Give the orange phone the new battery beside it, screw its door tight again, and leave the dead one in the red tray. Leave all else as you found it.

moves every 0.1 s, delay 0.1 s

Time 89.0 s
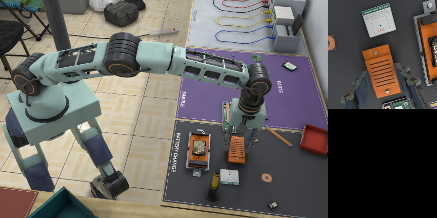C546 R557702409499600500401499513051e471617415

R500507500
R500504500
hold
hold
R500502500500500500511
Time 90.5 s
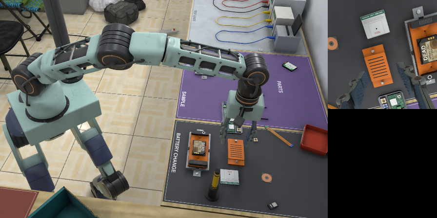C546 R553691409500600500401500513062e467610415

R453491501
R453500502
R455505501
R466509501
R483512501
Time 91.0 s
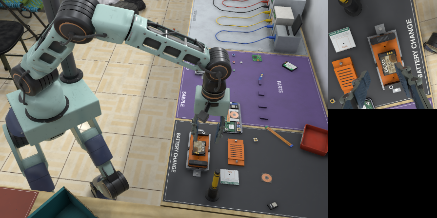C546 R527690409501600500401501513054e445587413

R495511501
R499506499
hold
hold
hold
R500505501
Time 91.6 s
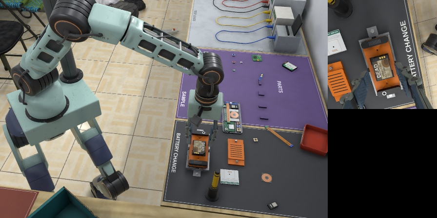C546 R526693409500600500401500513054e445588412

R500510501
R500513500
R500512500
R500510500
R500508500
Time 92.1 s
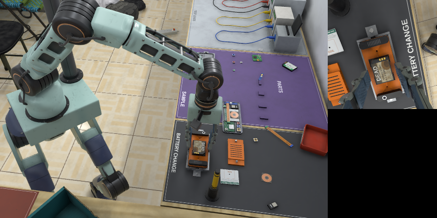C546 R526698409500600500401500513054e447590412

R500505500
hold
hold
R500500500500500500479
hold
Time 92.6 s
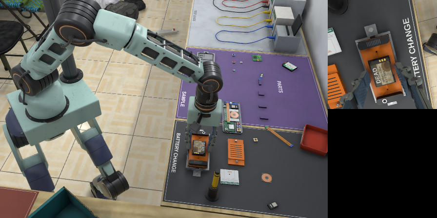C546 R526699409500600500401500513054e448590411

hold
hold
hold
hold
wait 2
R500492500
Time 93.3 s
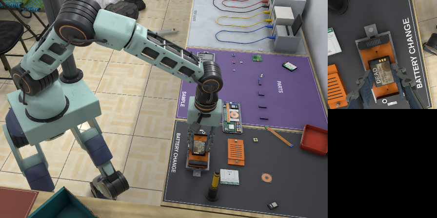C546 R526699409500600500401500513039e448590411

R501481500500502500500
R507467502500510500500
R515460505500521500500
R523463507499533500500
R528472509499541500500
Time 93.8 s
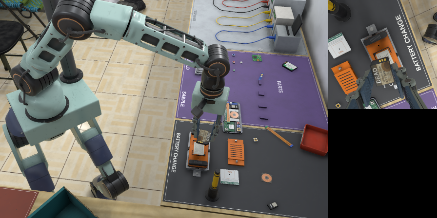C546 R530685411500600500406500534039e446588414

R531476510499545500500
R531477510500546500500
R530477510500545499500
R529479509499542499500
R522484507499532500500
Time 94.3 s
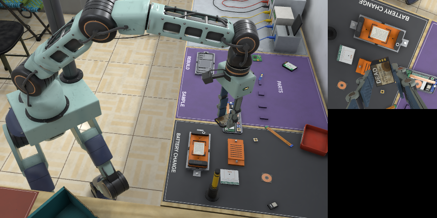C546 R548670417500600500470500595039e461597424

R514491504500521500500
R507495502500511499500
hold
hold
hold
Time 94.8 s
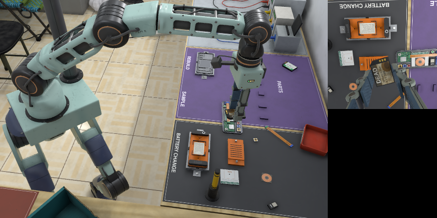C546 R552667418500600500489500599039e464601426

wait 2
R499500499
R499500498 B500501501
R498500496 B501502502
R497501496500501500500 B502502503
R495500495 B502503504
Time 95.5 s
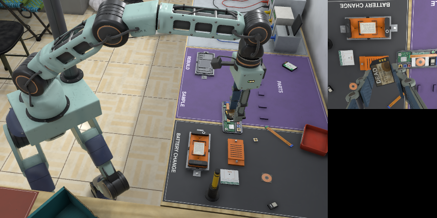C546 R552668417500600500489500599039e464600426

R494499494500501500500 B502503505
R494499494 B502504506
R494500492500501500500 B502504507
R492500491500502500500 B503505508
R491500490500502500500 B503506508
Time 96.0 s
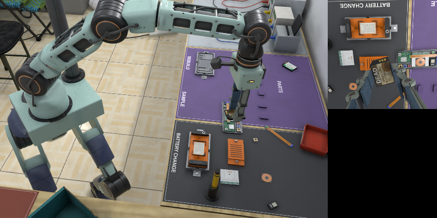C546 R552668418500600500488500599039e464598426

R491500489500502501500 B504507509
R490500489500502501500 B504507510
R489500487500502500500 B504507511
R487500486500502500500 B504508512
R487499486500502500500 B505509512
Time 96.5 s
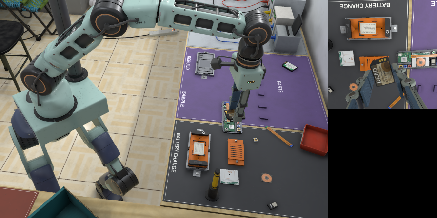C546 R552668417500600500488500599039e464592427

R487500485500503500500 B505509513
R486500484500503500500 B506510514
R485500483500503500500 B506510514
R484500483500503501500 B506510515
R483500481500503501500 B506511516
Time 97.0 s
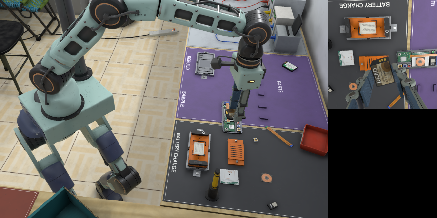C546 R552668417500600500489500599039e465588428

R483499481500503500500 B506512517
R482500480500504500500 B506512517
R481500480500504500500 B507512517
R481500479500503500500 B507513518
R481500478500503501500 B507513519
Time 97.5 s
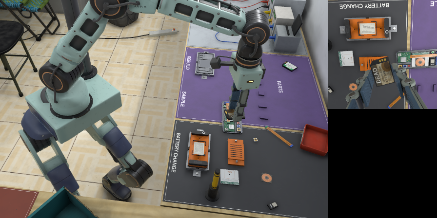C546 R552668418500600500489500599039e466582431

R480499478500504501500 B507513519
R479500478500504500500 B508513519
R479500477500504500500 B508514520
R479500476500504501500 B508515521
R479500476500504501500 B508515521
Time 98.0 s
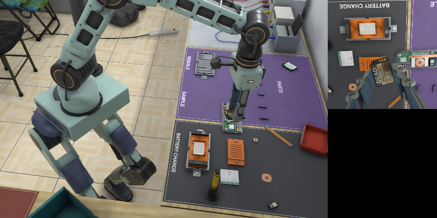C546 R552668418500600500489500599039e467579434

R479500476500504500500 B508515521
R478499476500505500500 B508514521
R477499475500505500500 B508515522
R477500475500504501500 B508515522
R478500475500504501500 B509515522
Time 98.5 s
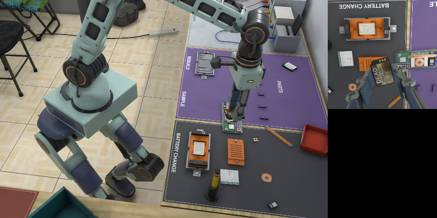C546 R552668418500600500488499599039e470574440

R477500475499504500500 B509515522
R477500475499505500500 B508515521
R477499475500505500500 B508516522
R477500474500504500500 B509516522
R477501475500504501500 B509515522
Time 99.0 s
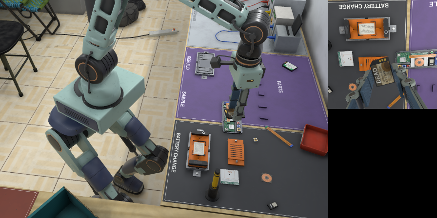C546 R552668418500600500488500599039e473571446

R477500475500504501500 B508515522
R477499474500505500500 B508516523
R478499475500505500500 B508516522
R477500475500504500500 B509515522
R477501476500504501500 B509515521
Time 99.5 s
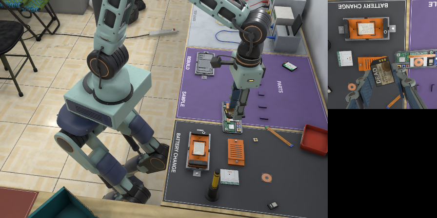C546 R552668418500600500488500599039e476570453

R478500476499504501500 B508515521
R479499476499504500500 B508515521
R478500476500504500500 B508514521
R479500476500504500500 B508514520
R479500477500504500500 B507514520
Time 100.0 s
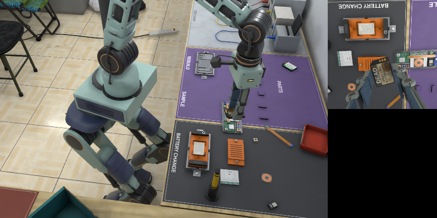C546 R552668418500600500488500599039e479569458

R480499478500504500500 B507514520
R480500478500504500500 B508513520
R481500478500504501500 B508513519
R481500479500504501500 B507513518
R482500480499504500500 B506512517
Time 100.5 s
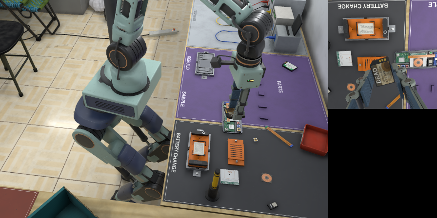C546 R552668419500600501488499599039e484568465

R482500481499503500500 B506512517
R483500481500503500500 B507511517
R484500482500503500500 B507511516
R485500482500503500500 B506511515
R485500483500503500500 B505510514
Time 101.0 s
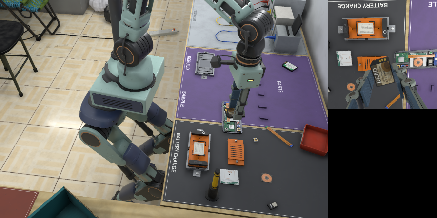C546 R552668419500600500488500599039e487568469

R486500484500503500500 B505510514
R487500485500503501500 B505509513
R488500487 B505509512
R488500487500502500500 B505508512
R489500488500502500500 B504507511
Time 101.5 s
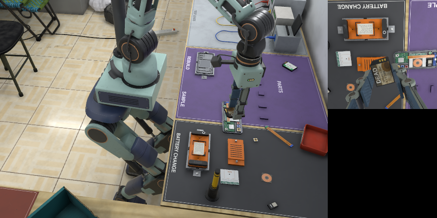C546 R552668419500600500488500599039e491568474

R490500488500502500500 B504507510
R490500489500502500500 B504506509
R492500490500502500500 B503506508
R493500491 B503505508
R493500493499501500500 B502505507
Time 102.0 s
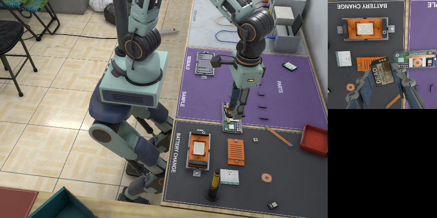C546 R552668419500600501488499599039e493568476

R494500493499501500500 B502504506
R495499495500501500500 B502503505
R496500495 B502503504
R497500496500501500500
R498500498 B501502502
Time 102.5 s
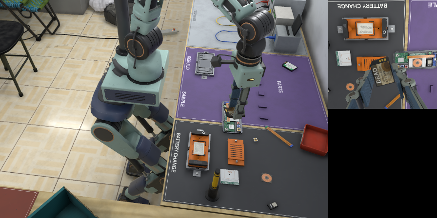C546 R552668419500600500488500599039e495568478

R499500499
hold
hold
R508502500
R518504501
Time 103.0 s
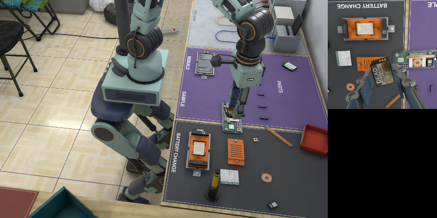C546 R552668419500600500488500599039e495568479

R533507501
R545509501500501500500
R553511501
R555512502
R554512502499501499500
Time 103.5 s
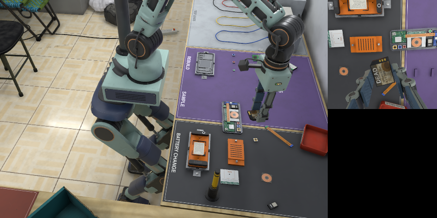C546 R574672420499600500489499599039e509573473

R555511501
R555511501
R555512501
R554512501500501499500
R549510501
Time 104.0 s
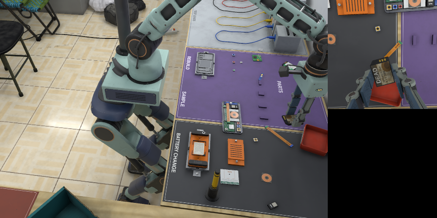C546 R603679421499600500490500599039e530586467

R537508501
R524505500
R511502499
hold
R500499500
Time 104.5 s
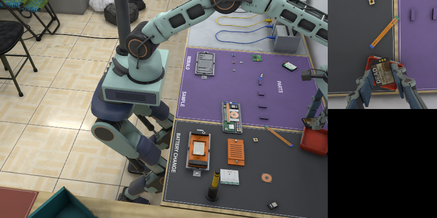C546 R618682421500600500491500600039e542599463

hold
R501501500
R504506500500501500500
R509512499500502500500
R517523499499503500500
